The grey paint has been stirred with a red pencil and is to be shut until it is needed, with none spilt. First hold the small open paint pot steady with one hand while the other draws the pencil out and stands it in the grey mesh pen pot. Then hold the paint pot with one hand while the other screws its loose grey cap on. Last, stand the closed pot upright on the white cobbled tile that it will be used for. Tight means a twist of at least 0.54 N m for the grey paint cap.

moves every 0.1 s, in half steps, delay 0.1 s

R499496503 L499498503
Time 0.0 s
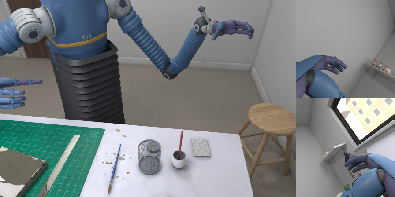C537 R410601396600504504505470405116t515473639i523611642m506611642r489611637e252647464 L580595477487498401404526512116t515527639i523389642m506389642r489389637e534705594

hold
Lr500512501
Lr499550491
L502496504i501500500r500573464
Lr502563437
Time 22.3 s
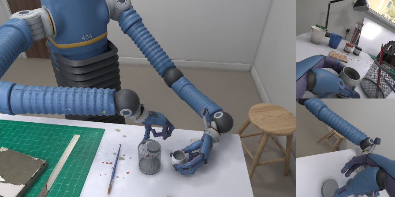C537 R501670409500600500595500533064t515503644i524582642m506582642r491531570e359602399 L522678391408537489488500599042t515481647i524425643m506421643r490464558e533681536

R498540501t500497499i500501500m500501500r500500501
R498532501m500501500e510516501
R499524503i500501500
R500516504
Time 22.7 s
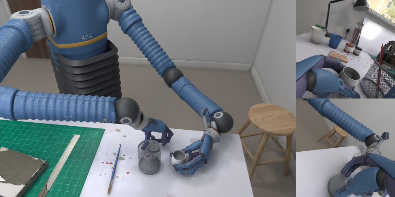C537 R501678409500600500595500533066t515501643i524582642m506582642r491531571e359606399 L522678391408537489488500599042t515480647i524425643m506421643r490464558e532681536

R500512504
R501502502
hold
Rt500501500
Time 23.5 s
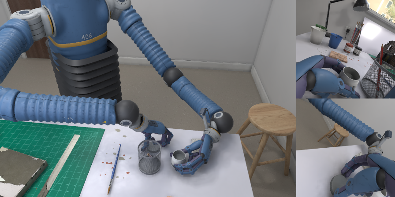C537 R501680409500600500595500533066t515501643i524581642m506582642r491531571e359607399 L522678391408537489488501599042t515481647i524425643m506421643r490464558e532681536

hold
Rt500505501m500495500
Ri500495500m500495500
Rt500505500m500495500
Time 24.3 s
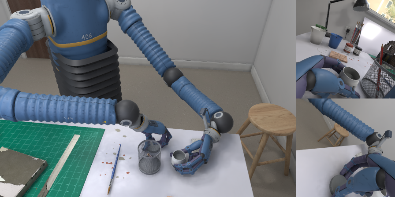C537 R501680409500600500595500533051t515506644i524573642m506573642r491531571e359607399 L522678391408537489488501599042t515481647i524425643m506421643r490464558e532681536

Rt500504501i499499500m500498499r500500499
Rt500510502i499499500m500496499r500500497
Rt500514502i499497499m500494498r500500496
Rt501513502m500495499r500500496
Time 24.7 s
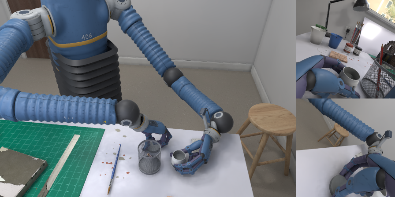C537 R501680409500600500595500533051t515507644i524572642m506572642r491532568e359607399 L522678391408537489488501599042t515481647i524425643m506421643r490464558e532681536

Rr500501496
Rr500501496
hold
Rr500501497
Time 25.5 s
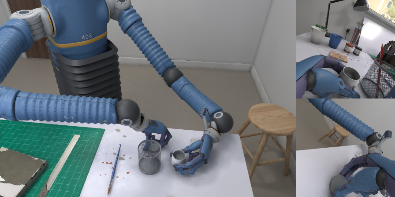C537 R501679409499600500595501533049t515508644i524572642m506572642r491534560e360606399 L522678391408537489488500599042t515481647i524425643m506421643r490464558e532681536

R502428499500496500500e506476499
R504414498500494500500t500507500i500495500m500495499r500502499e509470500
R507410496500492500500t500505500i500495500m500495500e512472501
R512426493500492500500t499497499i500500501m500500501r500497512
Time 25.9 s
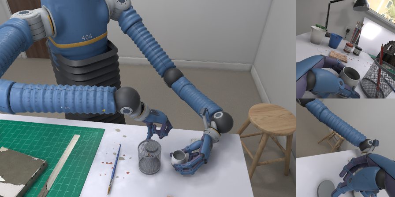C537 R502664408500600500593500536031t516520646i523567641m506566641r491535558e359601399 L522678391408537489488501599042t515480647i524425643m506421643r490464558e532681536

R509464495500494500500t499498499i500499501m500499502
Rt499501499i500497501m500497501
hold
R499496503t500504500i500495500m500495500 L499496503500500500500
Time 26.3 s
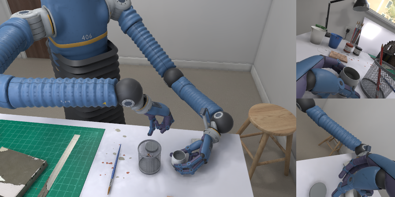C537 R503657407500600500592500539026t515521645i523563642m506562642r491532570e361598399 L522678391408537489488501599042t515481647i524425643m506421643r490464558e532681536

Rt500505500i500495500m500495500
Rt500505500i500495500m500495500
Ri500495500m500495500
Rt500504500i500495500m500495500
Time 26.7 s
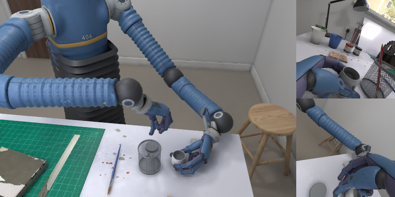C537 R503657407500600500592500539016t515526645i523557642m506556642r491532570e361598399 L522678391408537489488501599042t514480647i524425643m506421643r490464558e532681536

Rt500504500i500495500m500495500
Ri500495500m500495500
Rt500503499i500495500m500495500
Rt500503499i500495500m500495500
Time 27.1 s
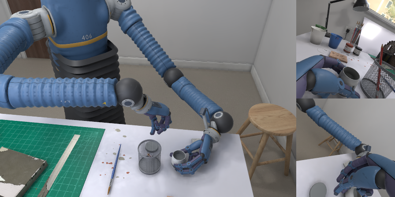C537 R503657407500600500592500539007t515530644i523552642m506551642r491532570e361598399 L522678391408538489488501599042t514480647i524425643m506421643r490464558e533681536

Rt500504499i500495500m500495500
R501498502t500497500i500505500m500506500
R499500503t500492501i500510500m500511500
R498504505t500488501i500513500m500514500
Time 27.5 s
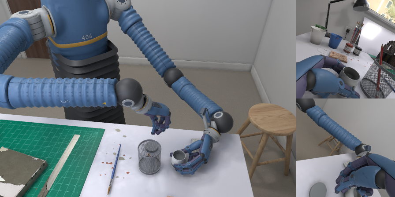C537 R503657407500600500592500539003t515532644i523550642m506550642r491532570e361598399 L522678391408538489488501599042t514480647i524425643m506421643r490464558e533681536

R498508505t500488500i500512500m500512500
R496512505t500488500i500511500m500512500
R494516506t500488500i500511500m500511500
R494518506t500488499i500511500m500511500
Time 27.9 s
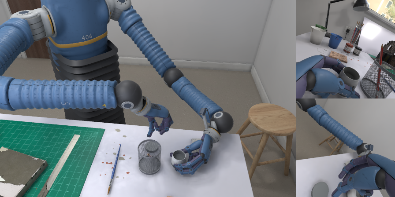C537 R502661408500600500592500539038t515515645i523568642m506568642r491532570e360600399 L521678391408537489488501599042t514480647i524425643m506421643r490464558e532681536

R494518506t500489499i500511500m500511500
R494518506t500489499i500511500m500511500
R494518506t500492499m500507500
R495520507t500496499
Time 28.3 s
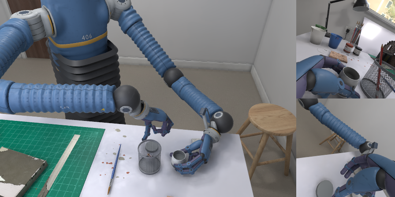C537 R501665408500600500592500539064t515502643i523581642m506581642r491532570e359602399 L521678391408538489488501599042t514480647i524425643m506421643r490464558e533681536

R495520507e504510500
R495520507
R496518505
R497524504
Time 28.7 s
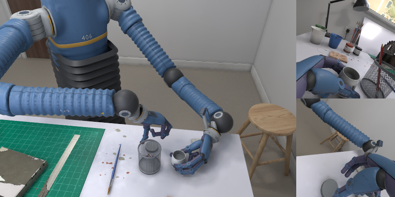C537 R500670409500600500592500539066t515501643i523582642m506582642r491532570e358603399 L521678391408538489488501599042t514480647i524425643m506421643r490464558e533681536

R499526503
R499528503
R499526503
R501524502
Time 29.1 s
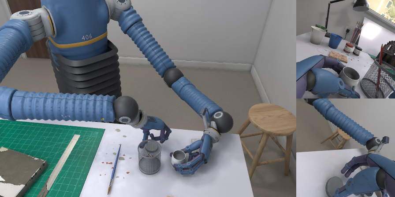C537 R499677409500600500592500539066t515501643i523582642m506582642r491532570e358607399 L521678391408538489488501599042t514480647i524425643m506421643r490464558e533681536

R502520504e510512501
R500516504e512510501
R499510503e507510501
R499508503
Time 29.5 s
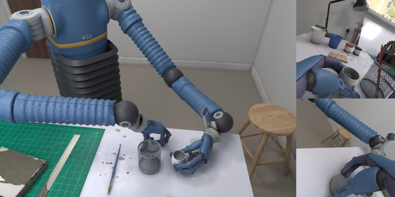C537 R500680409500600500592500539065t515501643i523582642m506582642r491532570e358608399 L521678391408537489488501599042t514480647i524425643m506421643r490464558e532681536

hold
Rt500499500
hold
Ri501500500m500501500
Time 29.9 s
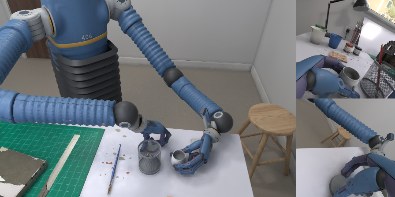C537 R500680409501600500592499539066t515501643i523582642m506581642r491532570e358609399 L521678391408537489488501599042t514480647i524425643m506421643r490464558e532681536

Rt500503500i500498500m500498500
R499504503t500505500i500495500m500495500
R499502503t500505501
Rt500505501m500495501
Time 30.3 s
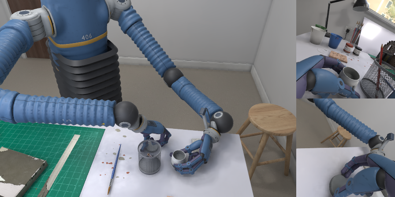C537 R500680409500600500592499539061t515503643i524580642m506578642r491532570e358609399 L521678391408537489488501599042t514480647i524425643m506421643r490464558e532681536

Rt500505500i500496500m500495500
Ri500495500m500495500
R499502503t500505500m500495500
Rt500499500i500496500m500501500
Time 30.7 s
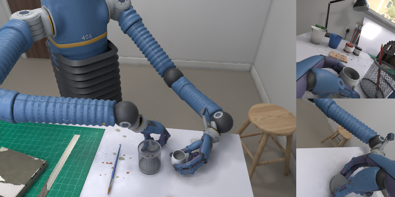C537 R500680409500600500592500539053t515507644i524575642m506574642r491532570e358608399 L521678391408538489488501599042t514480647i524425643m506421643r490464558e532681536

Rt500499500i500496500
Ri500496500m500501500
Ri500500501
Rt500505501i500499500m500498500
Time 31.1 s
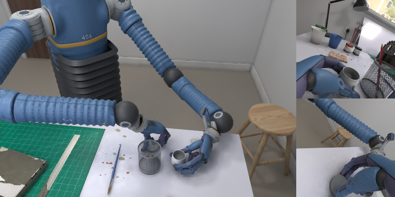C537 R500680409500600500592500539054t515505643i524574642m506575642r491532570e359608399 L521678391408537489488501599042t514480647i524425643m506421643r490464558e532681536

Rt500509502i500498500m500496499r500500497
Rt500512502i499496499m500495499r500500496
hold
Ri499495499r500501496
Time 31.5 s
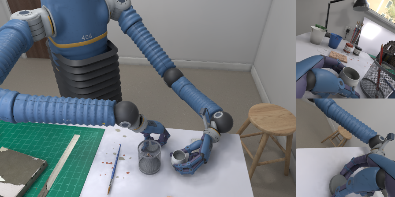C537 R499680409500600500592500539051t514507644i523573642m506573642r491532567e358608399 L521678391408538489488501599042t514480647i524425643m506421643r490464558e532681536

R501502502m500496499r500501496
R501500502
R501494502r500501497
R501484502t501511501r500501497
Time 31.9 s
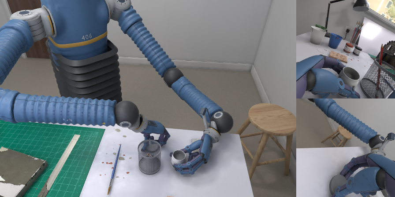C537 R500680409499600500592501539050t514508644i523573642m506573642r491533562e359608399 L521678391408537489488501599042t514480647i524425643m506421643r490464558e532681536

R501466502
R501446502500498500500i500495499m500495499r500501497
R503428501500496500500e504474500
R506418499500494500500e509468500
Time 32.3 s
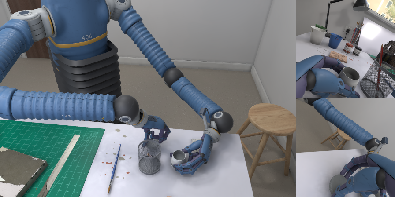C537 R500671409500600500592500540049t515509644i524573642m506573642r491534559e358604399 L521678391408538489488501599042t514480647i524425643m506421643r490464558e533681536

R509416495500494500500r500502499e516472500
R515424490500490500500e523482501
R525434480500484500500
R539454467500476500500
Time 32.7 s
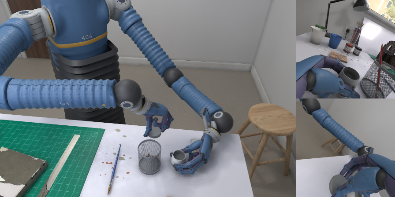C537 R502656407500600500589500546049t515509644i524573642m506573642r491536558e360599399 L521678391408538489488501599042t514480647i524425643m506421643r490464558e532681536

R557472453500468500500
R570486444500462500500e617522514
R575498441498458501500e633520524
R566514446498462501500e627524529
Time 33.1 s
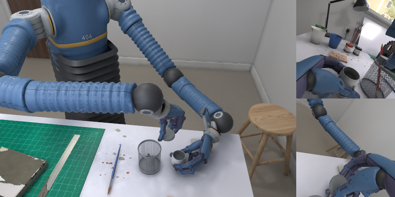C537 R517652394500600500572500570049t515509644i524573642m506573642r491536558e384602402 L521678391408537489488501599042t514480647i524425643m506421643r490464558e533681536

R546532464500472500500e597528527
R525540480497484499500
R509522491497494499500
R500504500
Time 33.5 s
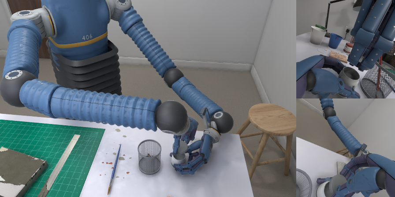C537 R524659388500600501561500579049t515509644i524573642m506573642r491536558e396606406 L521678391408537489488501599042t514480647i524425643m506421643r490464558e533681536

hold
hold
R498504501
R497514499498500501500
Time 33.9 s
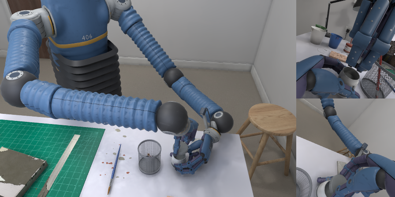C537 R524659389500600500561500579049t515509644i524573642m506573642r491536558e396606406 L522678391408537489488501599042t514480647i524425643m506421643r490464558e533681536

R497524499
R497526499499500503500
R498524501
R499518503
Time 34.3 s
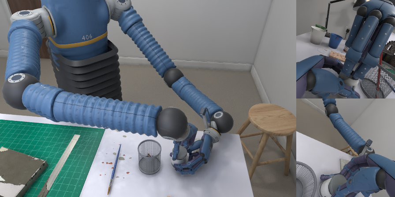C537 R524664388499600500561501579049t515509644i524573642m506573642r491536558e397609406 L522678391408537489488501599042t514480647i524425643m506421643r490464558e533681536

R499514503
R498510501
R498508501
R498504501
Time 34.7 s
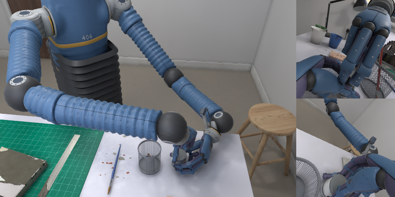C537 R524668388499600500561501579049t515509644i524573642m506573642r491536558e397611406 L522678391408537489488501599042t514480647i524425643m506421643r490464558e533681536

hold
hold
R500502500500512500500t501514502i499492499m500493498e503502501
R500502500500526500500t501516502i499491499m500492498
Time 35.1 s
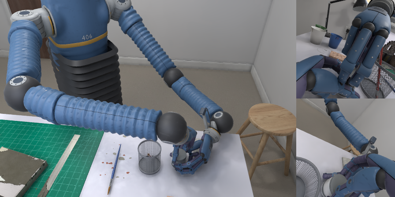C537 R524668388499600500562501578049t515509644i524573642m506573642r491536558e397611406 L522678391408537489488501599042t514480647i524425643m506421643r490464558e532681536

R498502501500548500500
R498504501500568500500e453486484
R497504499499578498500
R498504501499580498500
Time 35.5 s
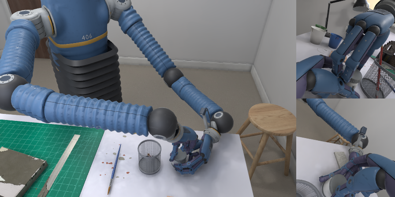C537 R524668388498600500587501549049t515509644i524573642m507573642r491536558e389608404 L522678391408537489488501599042t514480647i524425643m506421643r490464558e532681536

R498504501499578498500e471452493
R498504501500574500500
R498504501500570500500e499440503
R498504501499568498500
